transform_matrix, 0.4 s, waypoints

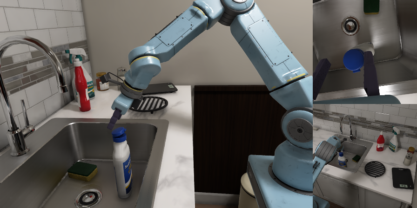R 611 -9 272, 50 -1 -87, -1 -100 1, 60. Base. Camera 377 616 553, 16 -92 -35, -99 -16 -4
matrix: 0.866 -0.006 0.500 0.611 0.002 -1.000 -0.014 -0.009 0.500 0.013 -0.866 0.272; gripper: 0.060
base: 0.000 0.000 0.000

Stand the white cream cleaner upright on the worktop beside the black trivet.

matrix: 0.865 0.043 0.500 0.609 0.043 -0.999 0.011 -0.005 0.500 0.012 -0.866 0.221
